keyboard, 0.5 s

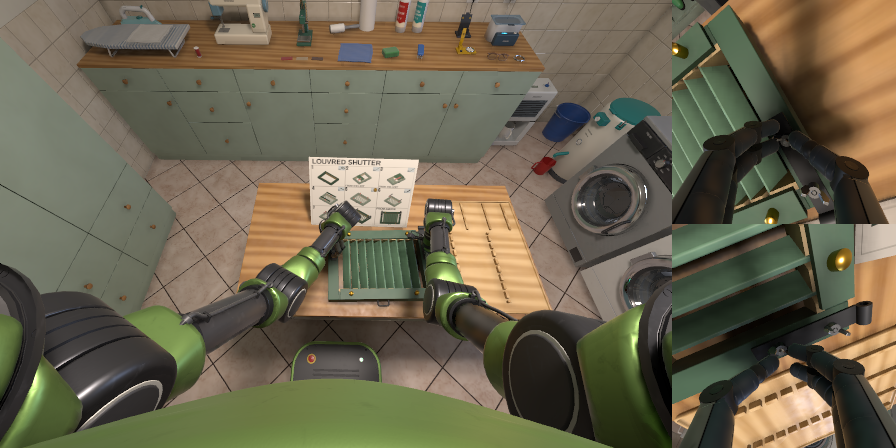R 363 928 410, 23 96 14, 23 -19 95, 10, tips 0 -14 145, 12 13 147, -12 13 146. L -15 931 405, 5 96 -28, -80 20 56, 9, tips 0 14 145, 12 -13 147, -12 -12 146. Base. Camera 998, 0 87 49, 100 0 0

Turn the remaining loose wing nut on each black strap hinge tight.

R> a1 r53 s1 i7 q8 l2 thumb 0 -2 0 L> r54 s1 q8 thumb 0 2 1 middle 0 -5 1
